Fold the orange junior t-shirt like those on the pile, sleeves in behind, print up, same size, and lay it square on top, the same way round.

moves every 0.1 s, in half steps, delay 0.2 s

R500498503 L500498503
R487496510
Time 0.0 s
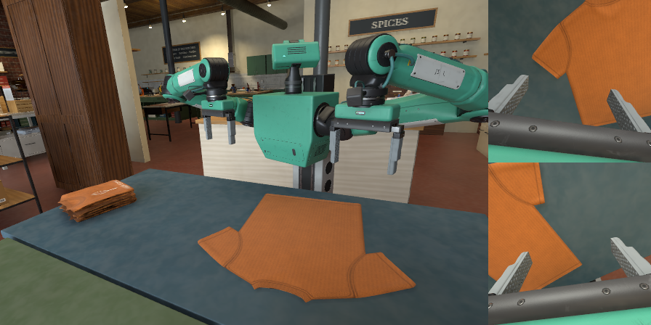C518 R478547452500600499432500574110e428506530 L560549376501600500432501573110e645519406

R470492520498502501500
R450490530497502502500
R439488536497502502500
R432486539498504504500 L501496504
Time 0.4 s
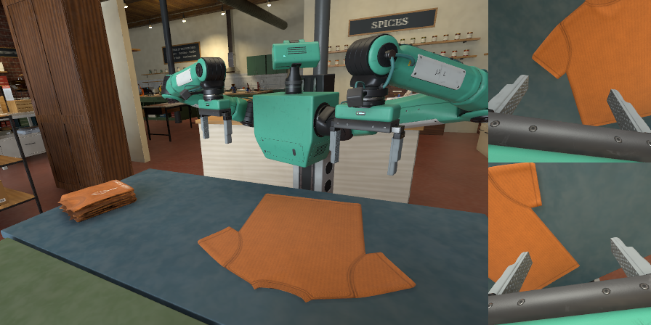C518 R473546455499600498433500574110e425506535 L560549376500600500432500573110e645519406

R426484541496504505500
R419484546496504505500e474500565
R415484550496504505500
R410482550496504505500
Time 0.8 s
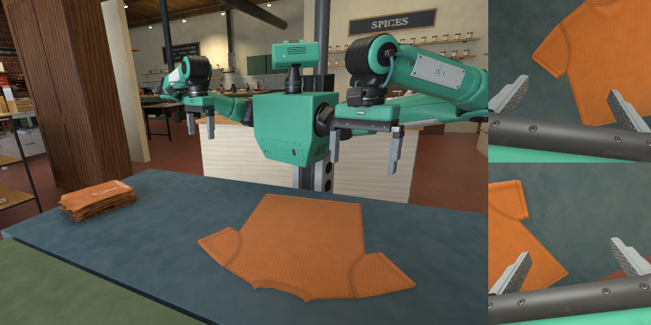C518 R458543463496600496435500576110e419507547 L560549376500600500432500573110e645519406

R407482553496504505500
R405480554496504505500
R404480552496504505500e486506568
R404480552496504505500
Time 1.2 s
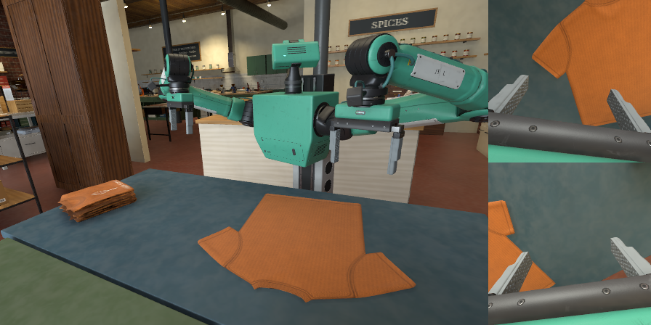C518 R441540472493600494437500577110e415508559 L560549376500600500432500573110e645519406

R405482554496504505500
R407484553496504505500
R409484552496504505500
R413482548498504507500
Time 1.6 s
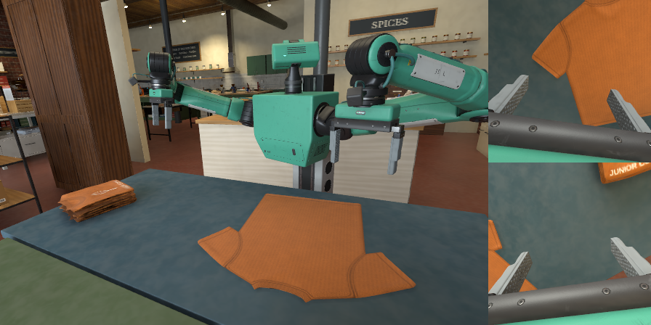C518 R418536483489599491439500579110e412511576 L560549376500600500432500573110e645519406

R419484546498504507500e500504540
R424484542498504504500e501504534
R430486540498504504500e502504529
R438486537498504504500
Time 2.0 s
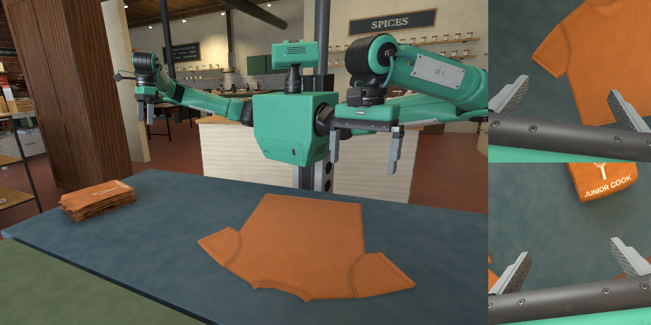C518 R401533492485598489441500581110e412512585 L560549376501600500432500573110e645519406

R446488531498502504500
R464492522497502502500
R486496511
R498498504
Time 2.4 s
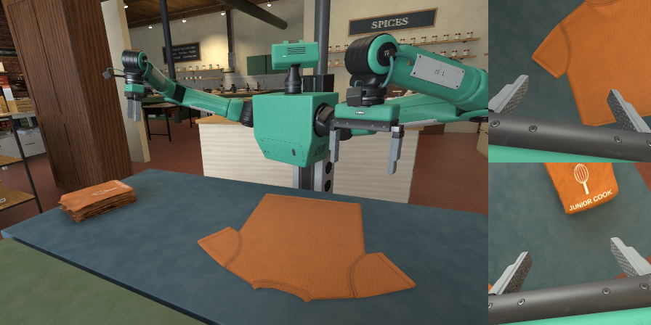C518 R390531498483598488443500582110e412513590 L560549376501600500432501573110e645519406

hold
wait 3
R502498503
hold
hold
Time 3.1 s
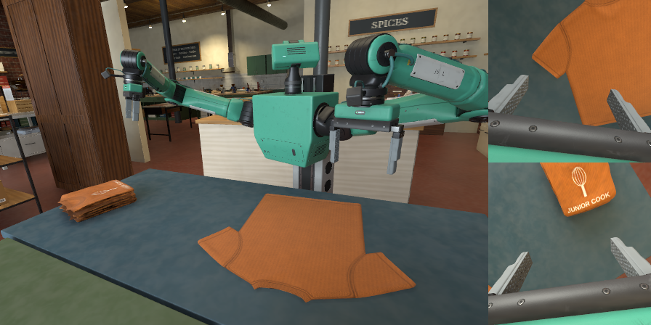C518 R389531498483598488443500582110e412513590 L560549376501600500432501573110e645519406

R501498504
B499501504
B496504516
B492508532
B488512547
R509494498501500502500 B484516559
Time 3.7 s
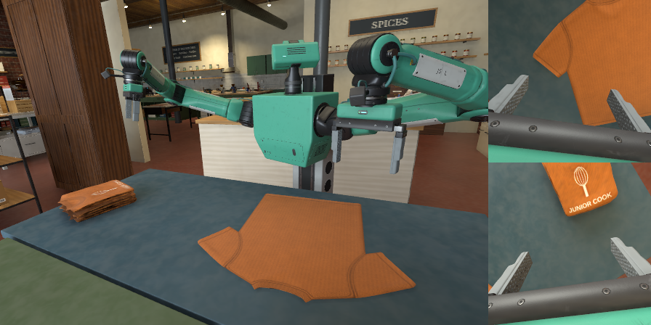C518 R391531494484598487441501580110e412513584 L565549376501600500430501571110e653519409

B482518568
B481519573
B480518574
B481518571
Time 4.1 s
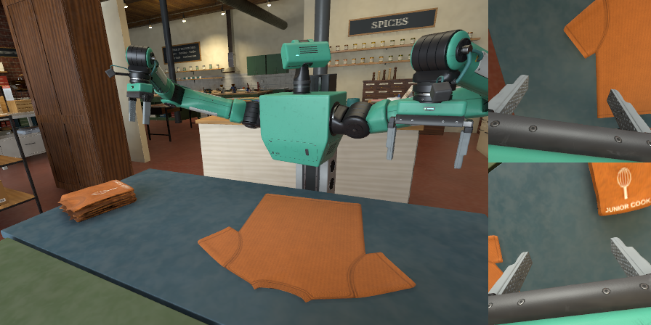C518 R413531464486598485428500569110e418513555 L605549379501600500419500558110e687519429

B483516563
B486514553
R497500502 B490510540
B494506525
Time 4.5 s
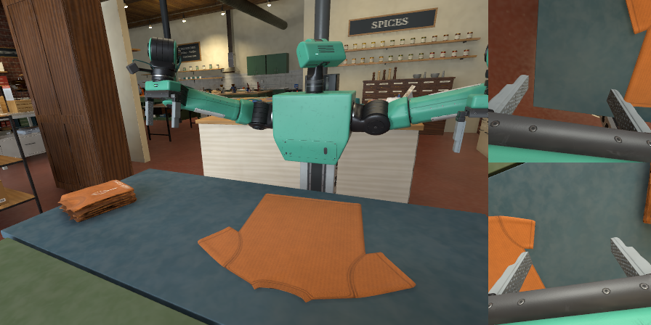C518 R442530437488598483416500554110e428513528 L647549391500600500409500541110e716519454

hold
hold
hold
hold
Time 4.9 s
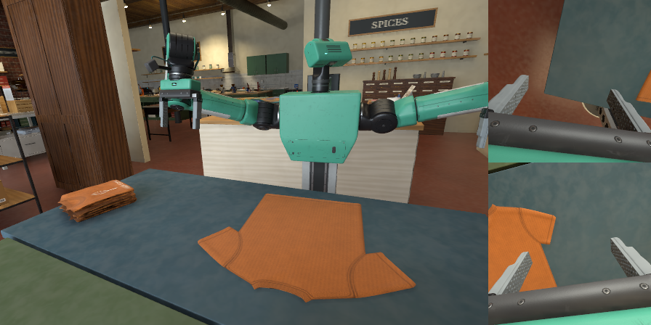C518 R452531430490598482412500548110e431513522 L659549396500600500407500536110e722519460

hold
hold
hold
hold
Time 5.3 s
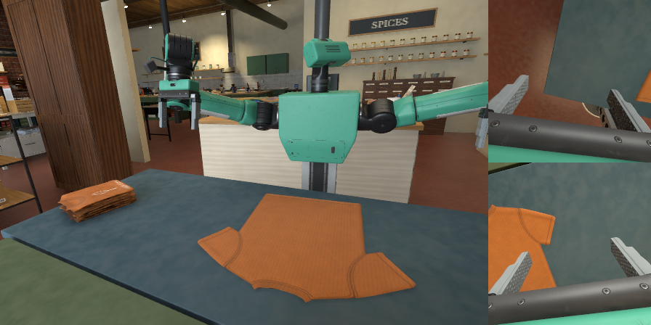C518 R452530430490598482412500548110e431513522 L659549396501600500407500536110e722519460

R518510507500500500460 L489506498500500500460
R538520511502498499460 L479514496500500500460e490500483
R551528511502498499460 L472520493500500500460
R555530513502498499462 L468524491500500500468
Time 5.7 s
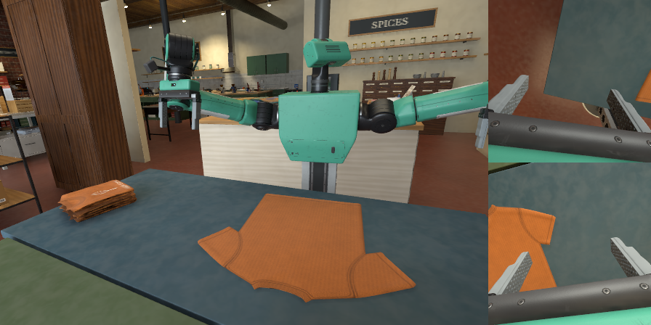C518 R454532431490598482412500548098e431514522 L657550395501600500407501536091e721519459

R561532514502498499500 L464524492
R566536515503498498500 L460526490
R572540516 L459528489
R576542518503498498500 L458532487e476498468
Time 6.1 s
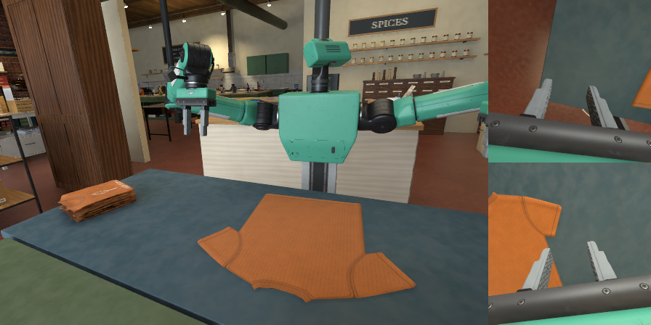C518 R466539433491598483412500547049e431516521 L650555393501600500407501536048e717517455

R582544518503498498500 L456534488
R583546517503498498500e511502472 L452534486
R587548519503496498500 L449534486
R588548521503496498500 L449536486
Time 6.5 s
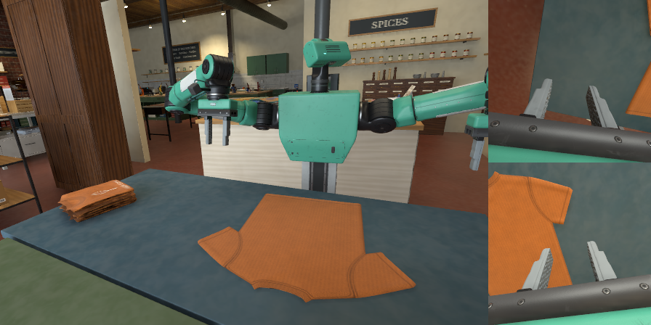C518 R482548436492599485411500546049e433517516 L641563390501600500407501536048e712515448

R591550521503498498500 L449538486
R593552520503498498500 L448538484e461508459
R596552520505496496500 L446540485
R596554520e534508442 L444540485
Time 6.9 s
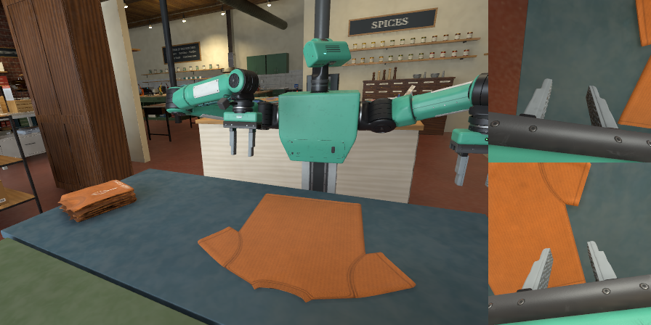C518 R501559440493599488410499544049e437518507 L631571387501600500407501536048e705514441

R596554520503498498500e539506438 L444538485
R597554522503496498500e542512436 L444538485
R597552522505496496500e549516433 L445540484
R596552520 L445540484
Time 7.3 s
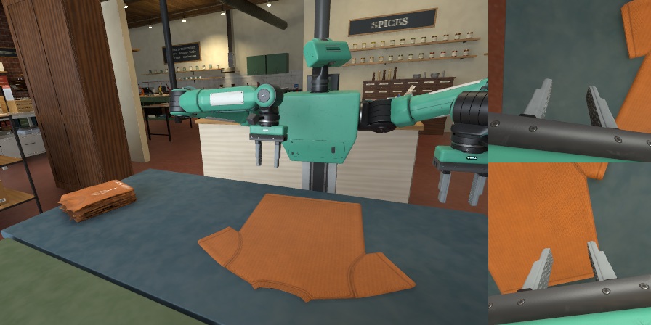C518 R521570444495599490409499543049e445520495 L619579383501600500407501536048e695514433

R596552520503498498500 L445540484
R594552522503496498500 L445538484
R591550521503496498500 L446536485
R590550520503498498500 L448536487
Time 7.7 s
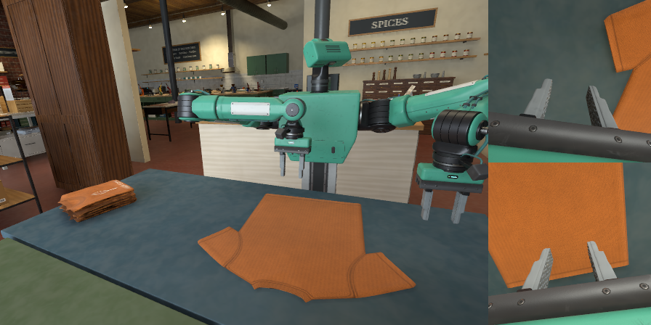C518 R541582448496600493409499541049e457524480 L608588379501600500407501536048e685515426

R587548519503498498500 L449536486
R584546519503498498500e568526451 L452536486
R580546517502498496500e566524458 L453532488
R578542516502498496500 L454530489
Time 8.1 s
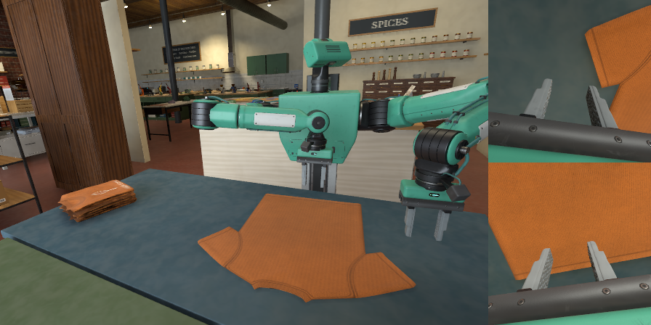C518 R560592452497600496408499539049e472529469 L597597375501600500407501536048e674518420

R572540518503496498500 L457530490
R568538516 L459528489e455514484
R564534515502498499500 L463526491e456512485
R558532514502498499500 L466522491498498501500e460514487
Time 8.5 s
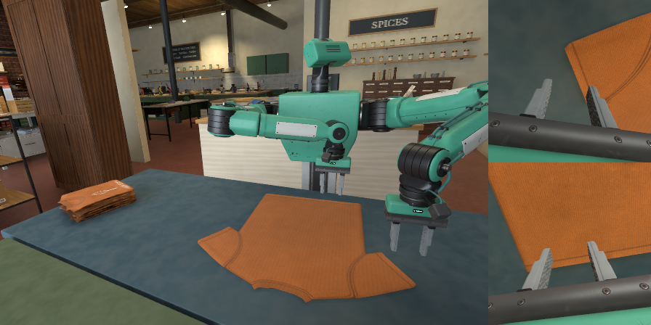C518 R575602455499600498407499537049e486534461 L588604372501600500407501536048e665521416

R552528513 L468520494e467516490
R544524512502500496500 L474518495e470518490
R526512508500500497500 L483508498e477510493
R508504504 L493502500
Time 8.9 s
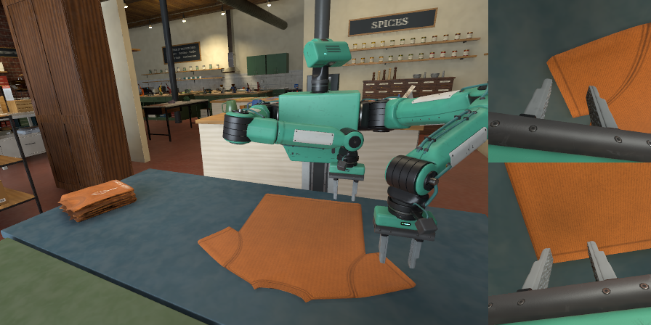C518 R587609457499600500407499536049e497539458 L582609370500600500407500535048e658523414

hold
hold
hold
hold
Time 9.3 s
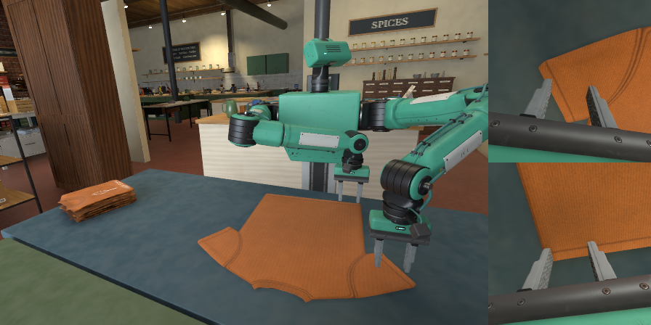C518 R590610458500600500407500536049e498539457 L580610370500600500406500535048e657524414

L500496503
R498498501
hold
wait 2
R498502501 L500502503
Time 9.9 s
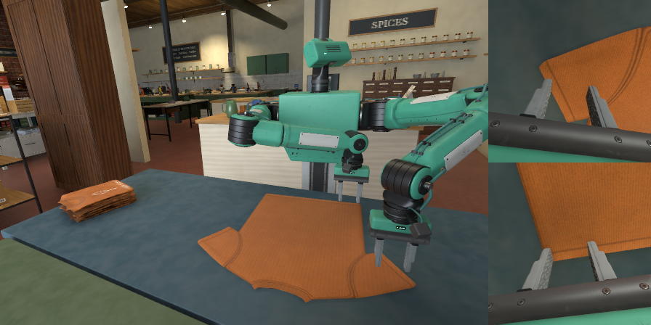C518 R590610457500600500407500536049e498539457 L580609370500600500407500535048e657523414

R503510500 L501510502
R504518499 L503518500501502502500
R504520499 L502522499
R503516500502498499500 L500518500
R501508502 L498510501
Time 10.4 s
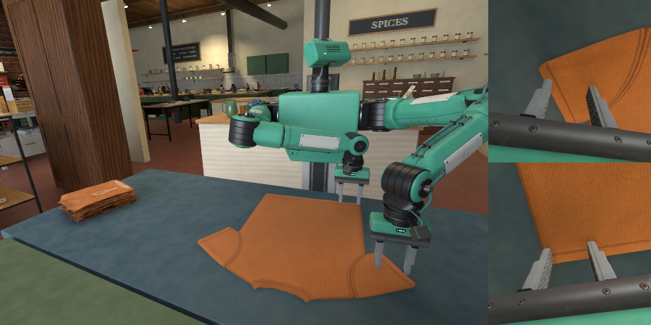C518 R590613457500600500407500536049e499541457 L581612369499600500407499536048e658526413

R498504501500500500500 L500506503
R498504501 L500504503
R500504503 L500504503
R500504503 L498504501
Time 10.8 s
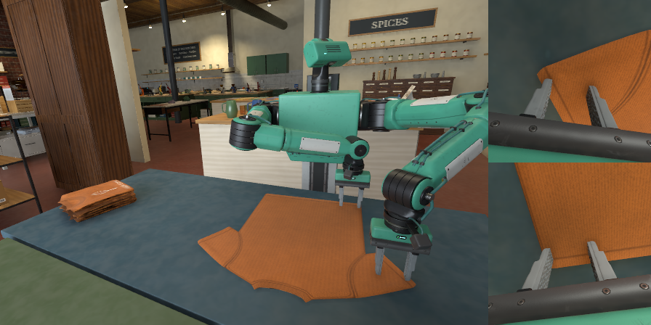C518 R590615457500600500407500536049e499542457 L581615369499600500407499536048e657527413

R500504503 L498506501
L500506503
L500506503
hold
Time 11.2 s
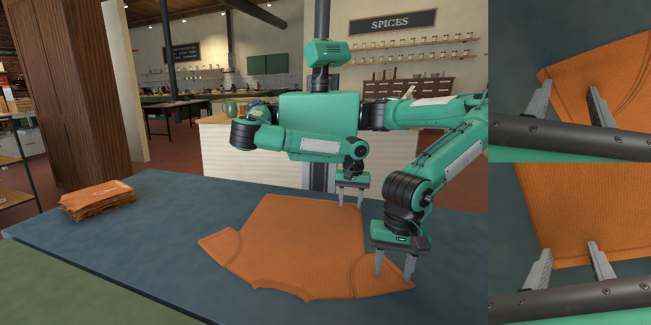C518 R590615457500600500407500536049e499543457 L581616369500600500407500536048e657528413

hold
L500504503
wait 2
R500504503500500500494 L500504503500500500494
hold
R498504501500500500494
L500504503501500502494
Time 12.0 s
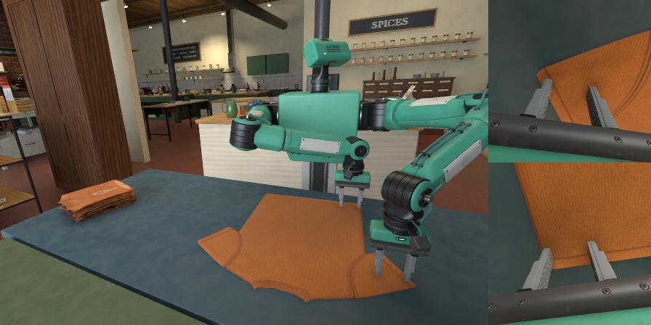C518 R591615457500600500407500536043e500543457 L581616369500600500407500536043e657527413

R498504501500500500494
L500504503500500500494
R500502503500500500494
L500504503500500500494
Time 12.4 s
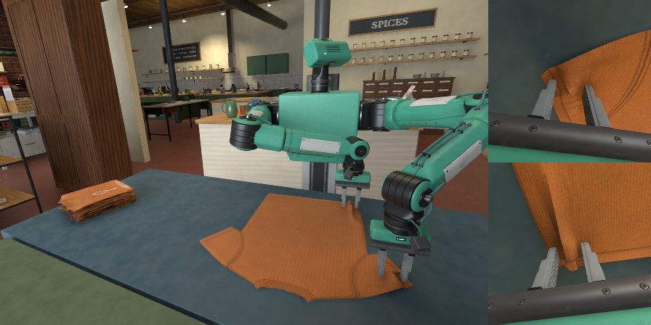C518 R591615457500600500407500536032e500543457 L581616369500600500407500536031e657528413

R500504503500500500494
L500504503501500502494
R498504501500500500494
L500504503500500500494
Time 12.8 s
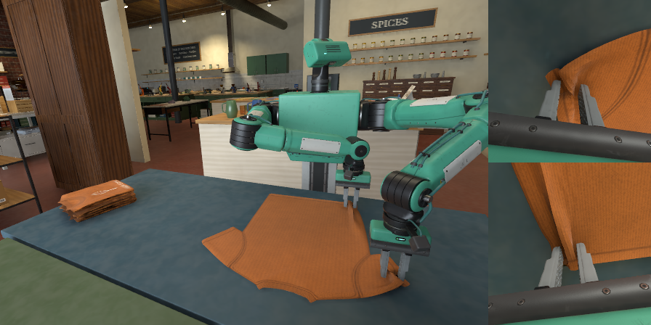C518 R591615457500600500407500536020e500543457 L581616369500600500407500536020e657528413

R497504502499500498495
L500504503500500500495
R500504503500500500497
L500504503500500500497
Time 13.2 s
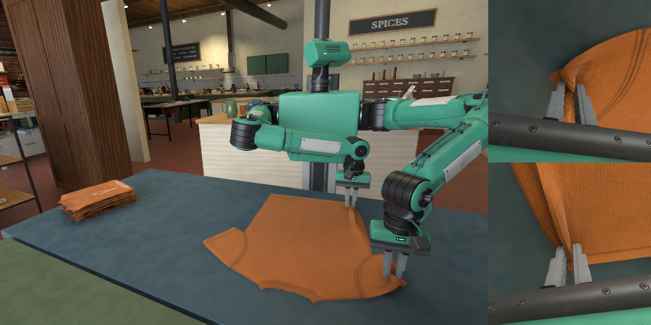C518 R591615457500600500407500536010e499543457 L581616369500600500407500536008e657528413

R500504503500500500497
L500504503500500500497
hold
hold
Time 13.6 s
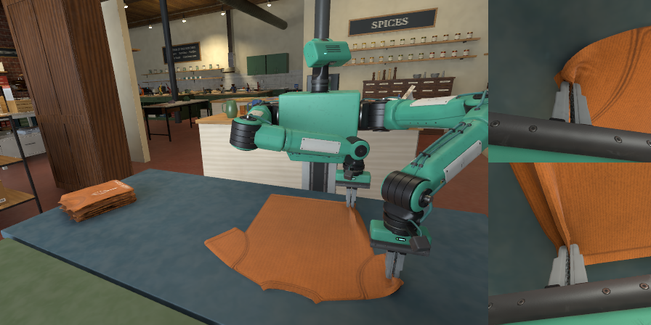C518 R591615457500600500407500536003e499543457 L581616369500600500407500536003e657528413

L500504503500500500504
R497502502500500500504
hold
R498504504
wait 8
R497502502500500497500 L500494503499500496500
R497498502501500494500 L500482503498498494500
R497492502498500491500 L495470504496498491500
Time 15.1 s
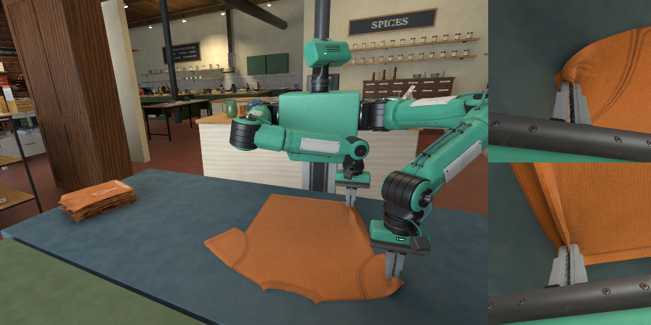C518 R591615457500600499407500536003e499543457 L581616369500600500407500536004e656527413

R498488504496500491500 L494464505494500489500
R496486505494500489500 L488460507496500488500
R496486505495500486500 L484458509496500488500
R494486505495500486500 L480456510495500486500
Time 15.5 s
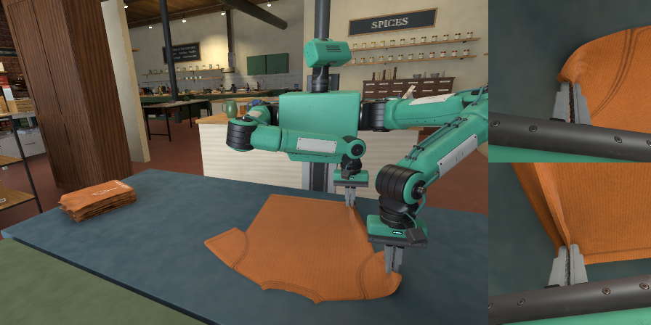C518 R590613457506600498407506536003e495543458 L580611369507600497407507536004e653523413

R494484505495500486500 L474456512495500486500e454470502
R491484504495500486500 L468456514494500485500
R492484506495500484500 L463458518495500484500
R489484506494500485500 L457460520495500484500
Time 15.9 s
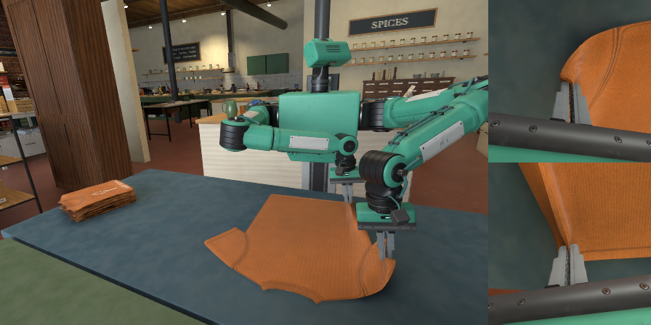C518 R589610457516599494408517535003e488543460 L575602371515599494408517535004e645517414

R488486507494500485500 L453462521494500485500
R488486507492500483500 L447466523492502483500
R486488508494500482500 L444472525492500483500e416486511
R485490506494500482500 L439478526494500482500e411490515
